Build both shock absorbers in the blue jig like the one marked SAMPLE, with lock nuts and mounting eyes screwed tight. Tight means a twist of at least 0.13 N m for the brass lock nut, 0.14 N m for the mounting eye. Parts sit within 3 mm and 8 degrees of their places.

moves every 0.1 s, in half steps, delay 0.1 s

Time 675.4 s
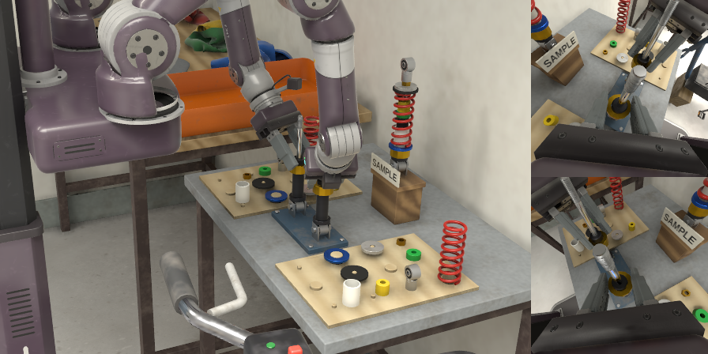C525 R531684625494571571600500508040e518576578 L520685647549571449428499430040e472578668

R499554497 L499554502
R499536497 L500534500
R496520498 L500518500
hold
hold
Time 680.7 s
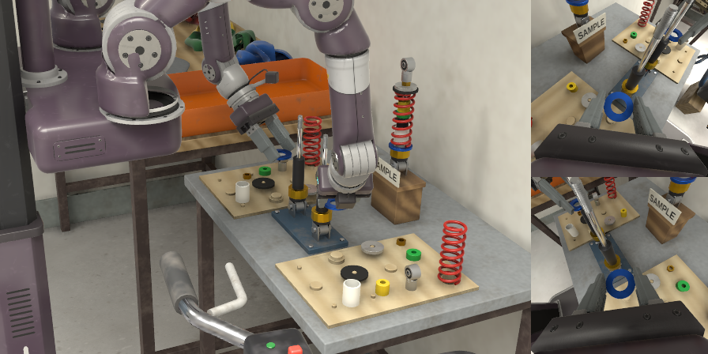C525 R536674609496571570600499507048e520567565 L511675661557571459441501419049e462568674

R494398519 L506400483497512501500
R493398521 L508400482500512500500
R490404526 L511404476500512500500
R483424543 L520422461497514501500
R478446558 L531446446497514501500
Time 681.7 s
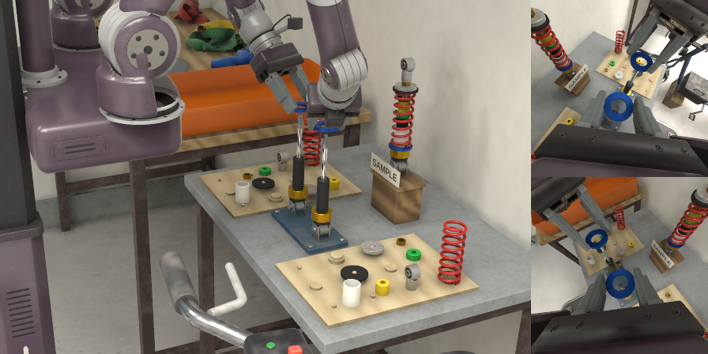C525 R531647625495571570600500508048e507544574 L519648647550571449429500430049e461546663

L498498499
hold
hold
hold
R498508499 L500506500
R497522497 L499520502
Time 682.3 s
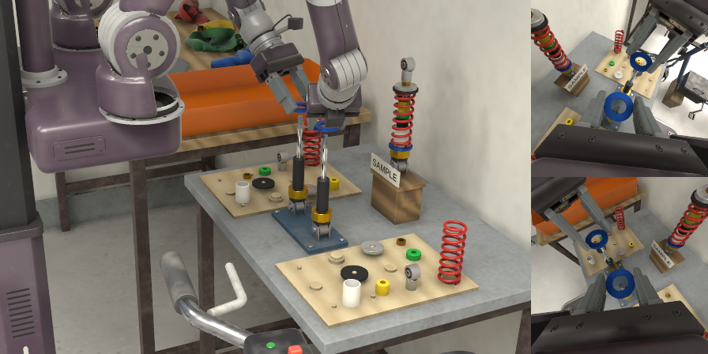C525 R531648625495571570600500508048e507544574 L520649647549571449428500430049e462546663

R499552497 L499552502
R500578500500500500500 L500580500500498500500
R500590500 L500590500
R497588497 L498586499
R497566497e523560508 L497566501
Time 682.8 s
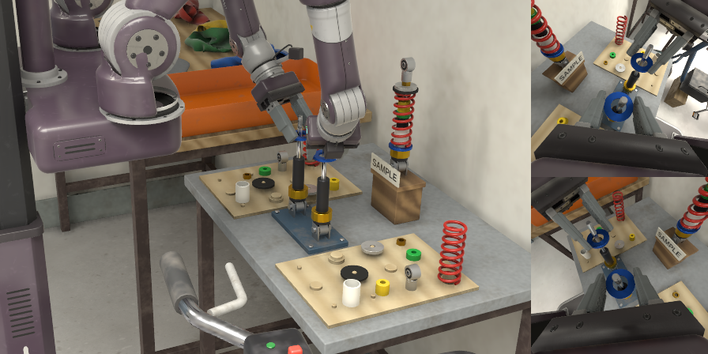C525 R531667625494571571600501508048e514561577 L520668648549571449428499430049e468562666

R497542497e518536508 L497542501
R496526498e511526505 L496528500e505518502
R498522499 L496524498501500498500
R498530499 L498530499
R498544499 L500544500
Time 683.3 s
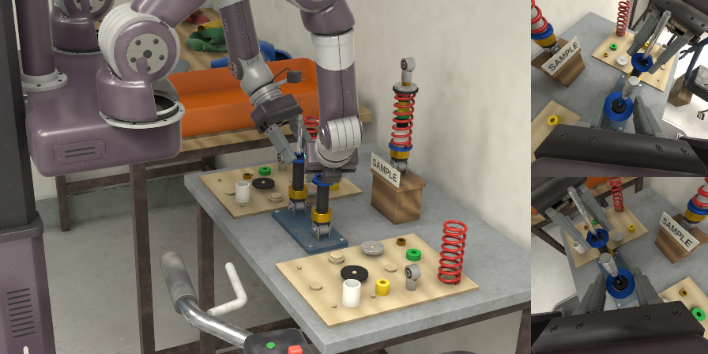C525 R531676625494571571600500508048e517569578 L519677647550570449428500430049e470571667

R498564499 L501564503
R498570499 L501570503
R499554497 L501552503
R498530499 L501528503
R498510499 L501510503
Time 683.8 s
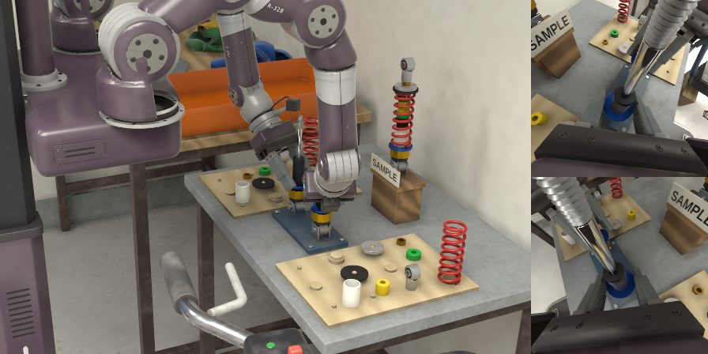C525 R531691625494571571600500508048e519583579 L519692647549570449428500430049e473584668

hold
R498500499
hold
R498500499500500500514 L501498503500500500515
L501498503500500500513
hold
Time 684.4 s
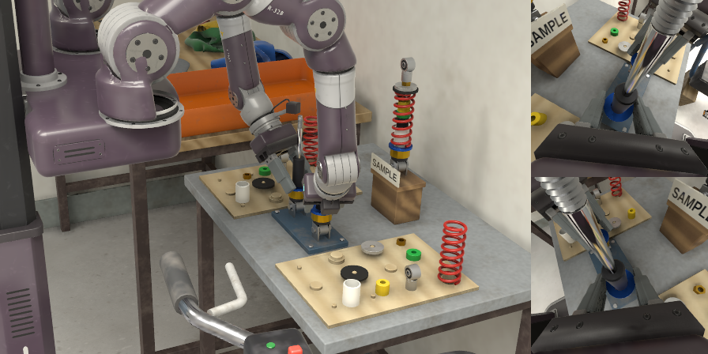C525 R531691624495571570600500508062e519583579 L520692648549570449428500430064e473585668

hold
hold
hold
hold
hold
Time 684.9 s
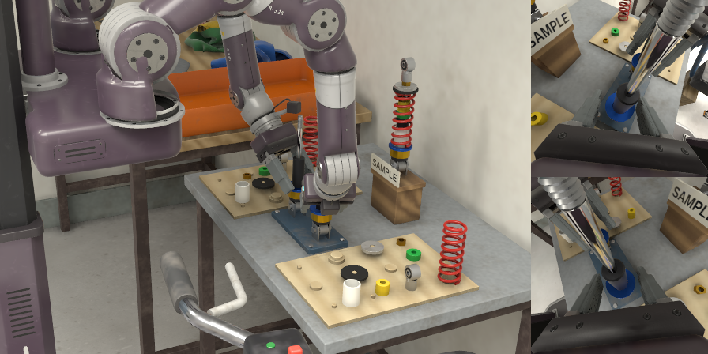C525 R531691624495571571600500508062e519583579 L520692648550570449428500430062e473585668

R501496474 L485498513
R504492447500502500484 L470496528
R509492423500512500500 L452494542
R515494408500522500500 L439494551502500501484
R518498412500532500500 L429498551
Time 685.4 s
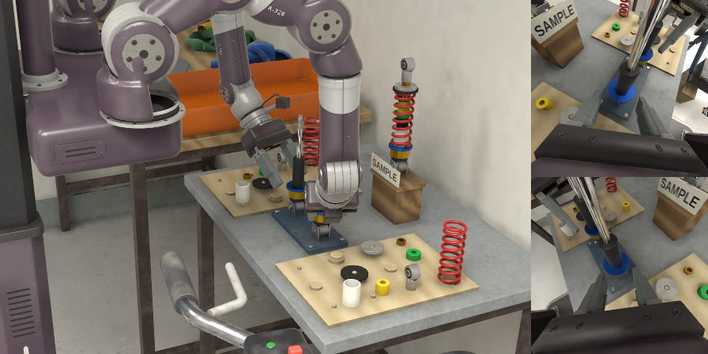C525 R533690609500571571600500499046e521581567 L511691656550570449429500430046e467583676

R519500425500538500500 L421502543
R519502429498540499500 L419506533
R518502431498538499500 L425508525
R518502431500538500500 L441508515502500501500
R518502431500540500500 L460506506
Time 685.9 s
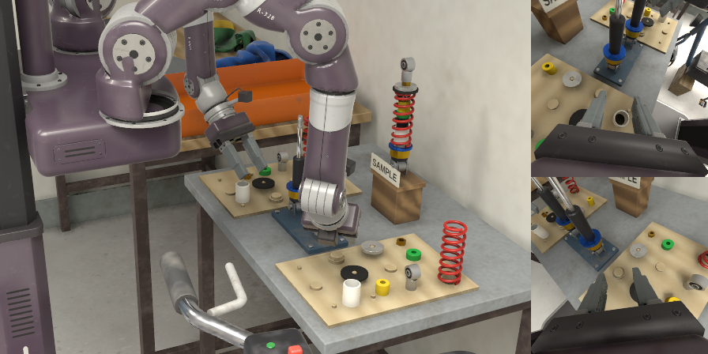C525 R537690591524570567594500466046e519581552 L492693664550570450429501430046e456583686

R519502429498540499500 L479504502
R519504429498540499500
R519504429500538500500
R517502433500536500500 L498498499
R511500446498530499500
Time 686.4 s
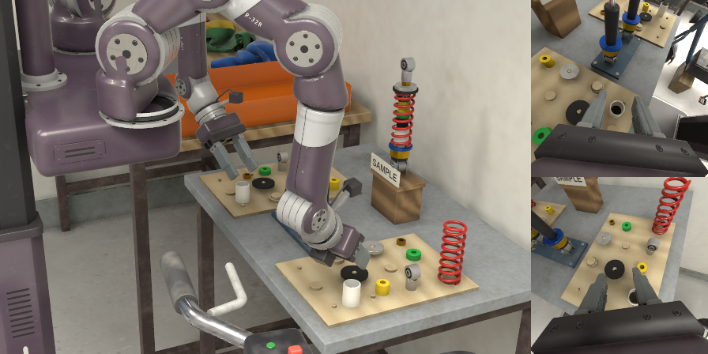C525 R542692573545570555577501436046e516582541 L489693664550571450429501430046e454583687

R508500464498522499500
R504500482
hold
hold
hold
R498498499
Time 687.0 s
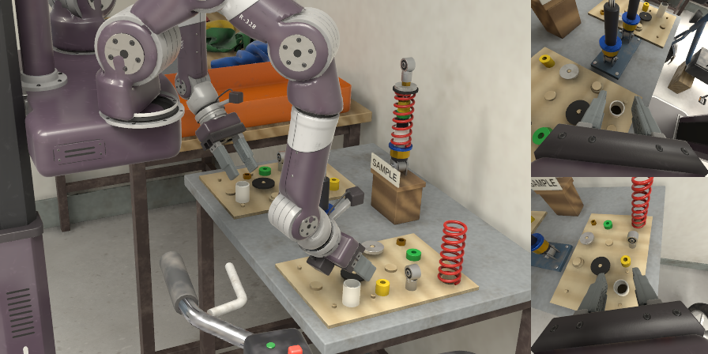C525 R543692568551571550570500429046e515582539 L489693664550571450429500430046e454583687

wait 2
R497510501 L499510497
R495524502 L500526496
R495544502 L501546498
R496558500 L500558500
R498544499 L498546499
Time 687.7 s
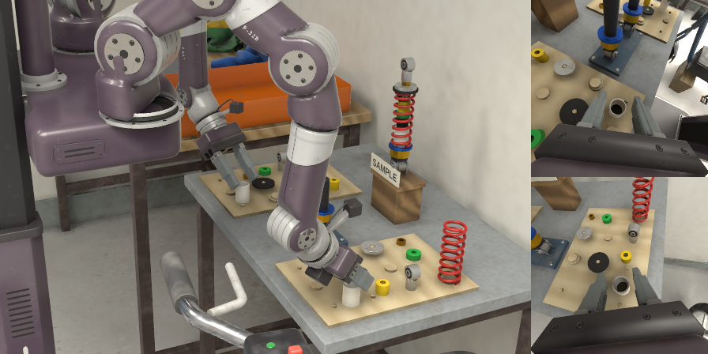C525 R542702568550571550570500429046e515592539 L490704664549571449428500430046e455593687

R498520499 L497520501500498500500
L497504501
hold
hold
R500498500500500500460 L498500499500500500460
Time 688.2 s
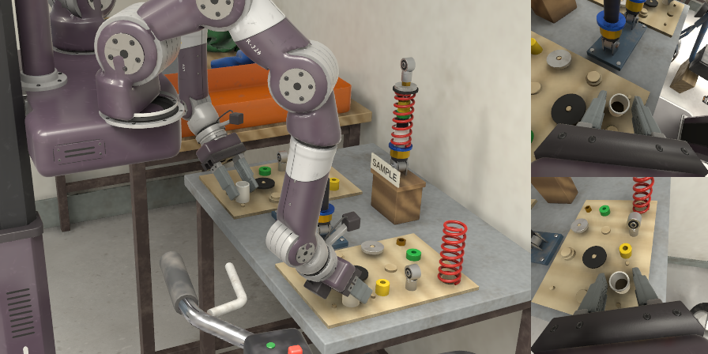C525 R542704568551571550570500429046e515594539 L490705664550571450429500430046e455595687

R500498500500500500460 L498500499500500500460
R498498499500500500465 L498498499500500500465
hold
hold
hold
R498482504 L500482500
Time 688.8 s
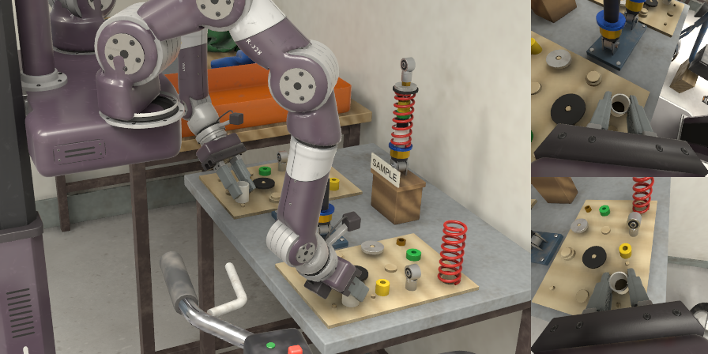C525 R542703568550571550570500429030e515594539 L490705664550571450429500430029e455595687

R498464510500496500500 L503462497
R492446527500486500500 L513440491
R487434547500478500500 L523424484
R486424560502472501500 L528412482
R486416569502468501500 L533402480
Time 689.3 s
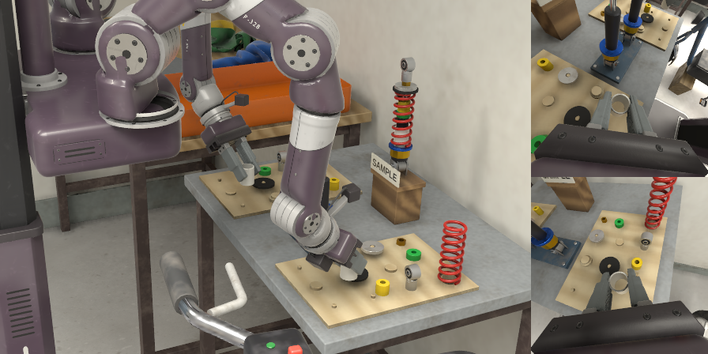C525 R540687579542571557581500441030e516579545 L495687661550571451429500429029e457579683

R484414570502466501500 L534398478
R484414570502466501500 L532398477
R485414568502466501500 L532400477
R485414568502468501500 L534400478
R482414569502468501500 L537400477
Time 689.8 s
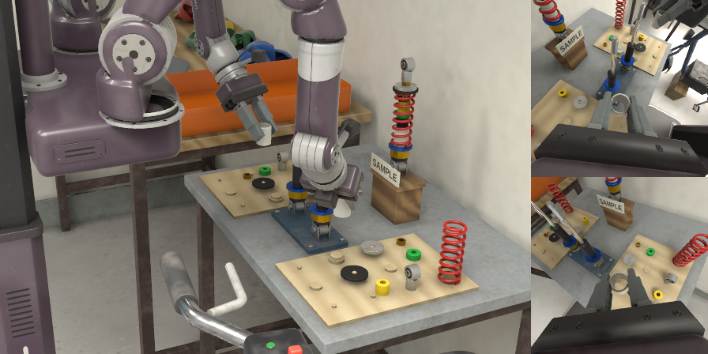C525 R537667595525572565593500464030e512557557 L503663657550571451429500429029e458555673

R482412569502466501500 L538404474
R482414569504466502500 L550420468
R482418573504466502500 L560438464498502499500
R481436579502466501500 L554464468
R480452583502466501500 L541482477
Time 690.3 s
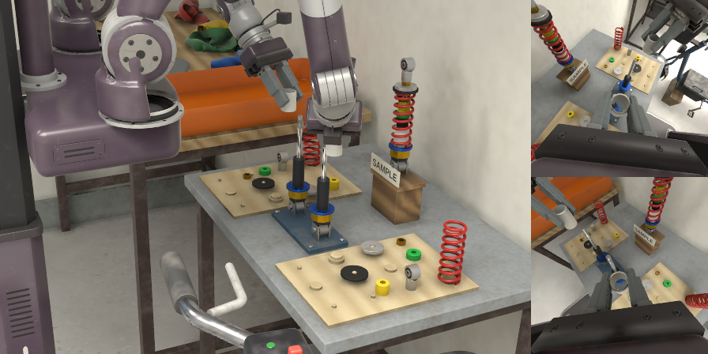C525 R533646614505571570600500493030e506541567 L517645649549571450429500430029e459542663

R482472569502474501500 L523494488
R487486549502482501500
R493494525
hold
R497498501
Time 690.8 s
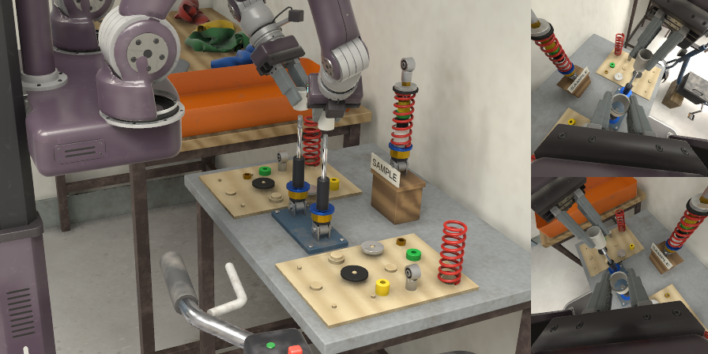C525 R531643625494571570600501507030e505540573 L520644647550571450429500430029e460543662

R498498499 L498498499
hold
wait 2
R498508499 L498510499
R498522499501498498500 L497524501
R500550500 L499554502
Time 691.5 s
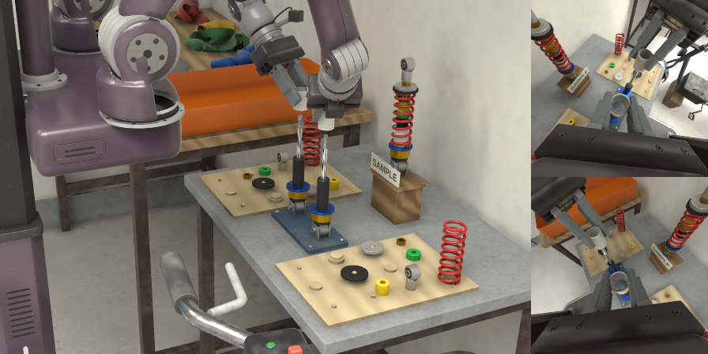C525 R531644625494571571600500507030e506542574 L520646647550571450429500430029e461545662

R498578499 L500580500
R500590500 L500590500
R499588497 L500586500
R497568497 L497566501
R495542496 L496542500
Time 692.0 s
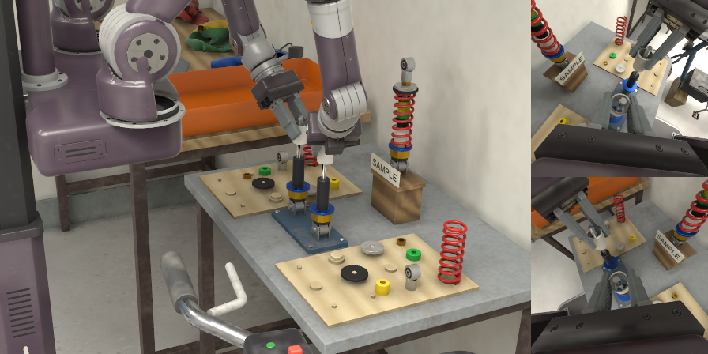C525 R531666625494570571600500509030e514560577 L520668648549571449428500430029e468562666

R495526498498502499500 L496526498
R496522498 L498522499
R498532499 L498530499
R499544497 L500544500
R498558499 L500558500
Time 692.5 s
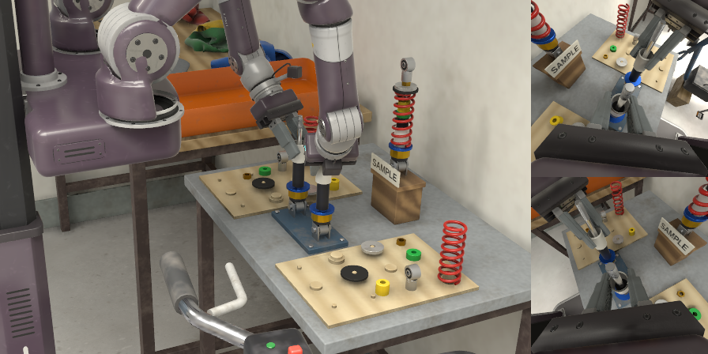C525 R531675625494571571600500508030e516568578 L520677647549571450429500430029e471570667

R498562499 L499562502
R498548499 L499548502
R499526497 L501524503
R499510497 L499506502
R498502499
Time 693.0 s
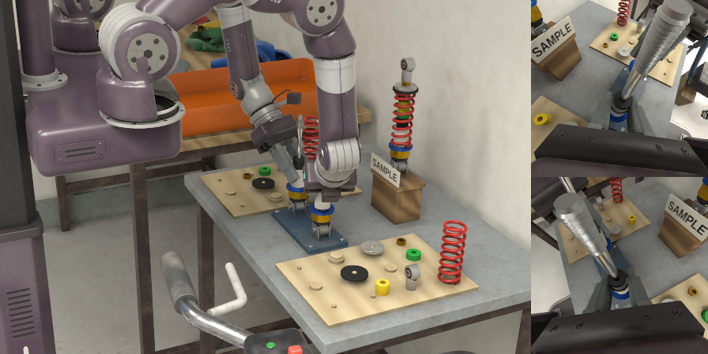C525 R531685625494571571600500508030e518578579 L519687647549571449429500430029e472580668

hold
hold
R498498499500500500516 L499500502500500500517
hold
L500500500
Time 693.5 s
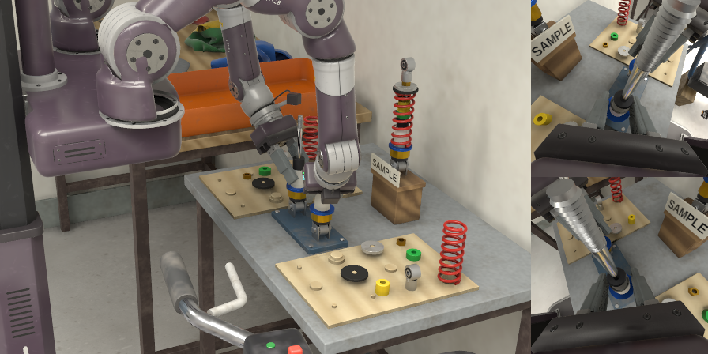C525 R531686625494571571600500508046e518578579 L520688648549571449429500430046e472580668

hold
hold
hold
hold
R501498478 L481496518
R504496453 L462496540500498500496
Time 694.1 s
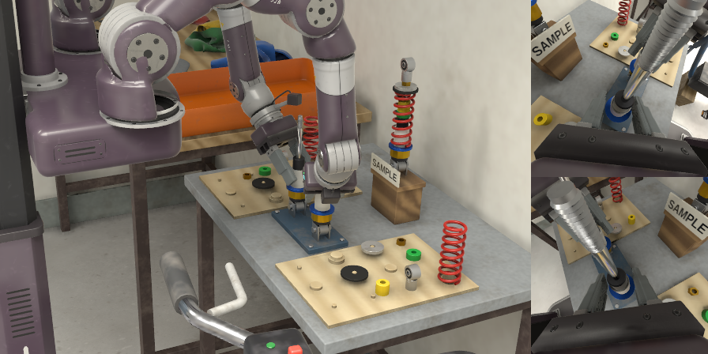C525 R531685623494571570600500508046e519578577 L518688649549571449429500430046e472580669

R514496431498502499500 L447498564502492501500
R527500420496508498496 L441500581504484502500
R555510437491518500500 L453508584506474507500
R577522465487526500500 L471514579507466510500
R589528488484530501500 L485518568507464510500
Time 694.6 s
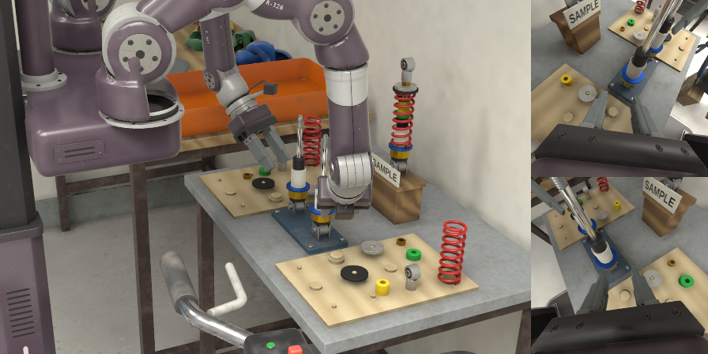C525 R542688608502575567600500496042e523578566 L507689668555574461442499418042e462579680

R592530500484532501500 L492520562507462510500
R592530505484532501500 L493520558505460509500
R590530506484532501500 L493518558505460509500
R585526506484532501500 L492518556505462509500
R577524504486530502500 L493518558504462511500
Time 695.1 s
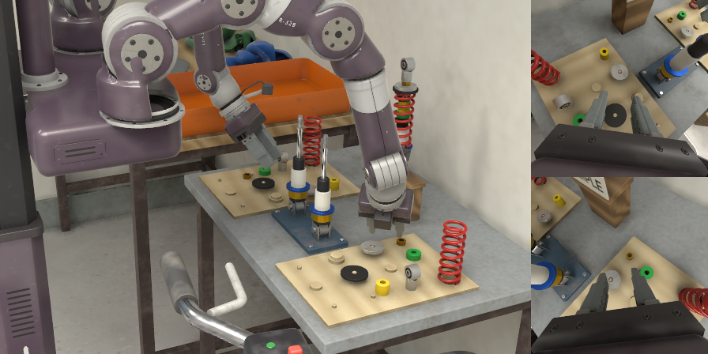C525 R566696608517583553595501468042e527586571 L505694683558580483473499404042e459581682

R562520504488522501500 L491518558504460511500
R543512502493516501500 L492518556502460510500
R522504501496510500500 L491516553501462512500
L492514551502466510500
L493512541501472507500
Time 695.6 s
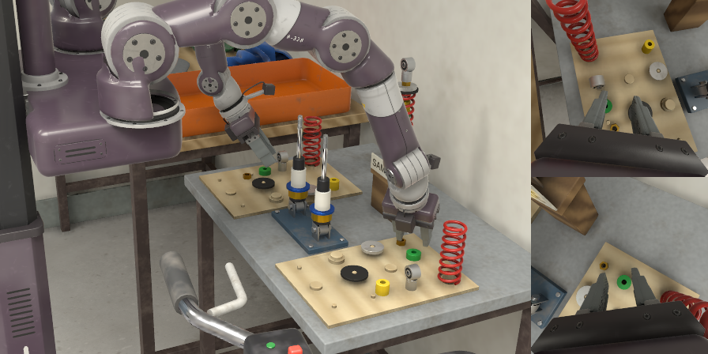C525 R576700608521587545590500457042e529590574 L503700698552585503507500400042e458583682

L494508528500480504500
R500498500 L498502514501488503500
hold
R498498499
hold
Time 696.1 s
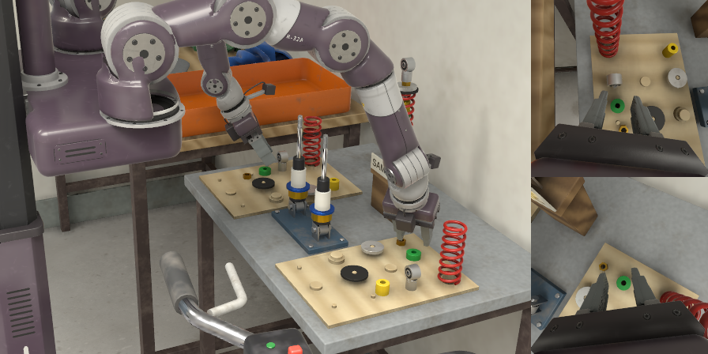C525 R576699608522587545590500457042e528590574 L502701702550586509517500401042e458584682

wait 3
L500498500
hold
hold
L498498499
hold
R498500499 L498500499
R502510496 L496510498
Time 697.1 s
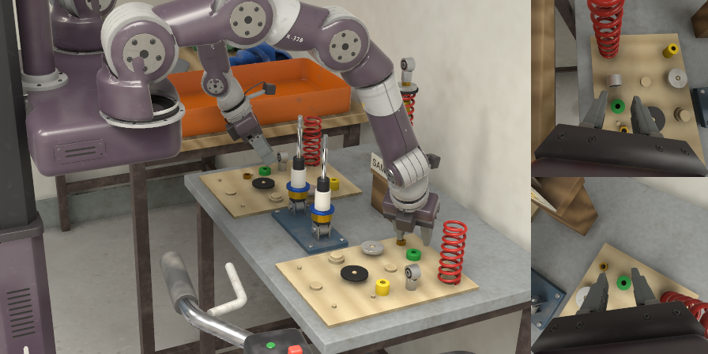C525 R576700608522587545590500457042e528590574 L502701702550586509517500401042e459584682

R503520493 L495520498
R501528494 L497526497
R501526498 L499526497
R498520499 L498518499500502500500
R498510499 L498510499
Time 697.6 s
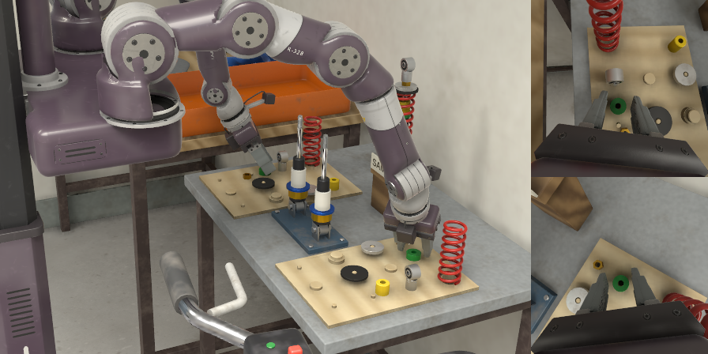C525 R577706608521587545590500457042e529597573 L502707701549587508516500401042e459590683

L498504499500500500500
hold
L498498499
R498498499500500500460 L498498499500500500460
R498498499500500500460 L498498499500500500460
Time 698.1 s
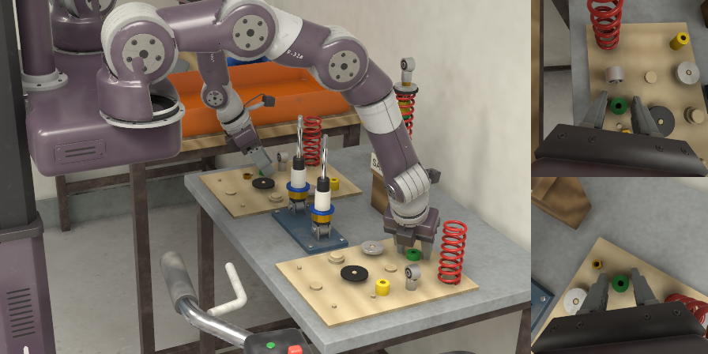C525 R577707608522587545590500457034e529598573 L502708702549587508516500401027e459591683

R498498499500500500466 L498498499500500500473
hold
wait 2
R495480498501498498500 L500480496500502500500
R488460497501496498500 L501462487500506500500
R471442496500492500500 L509444467500516500500
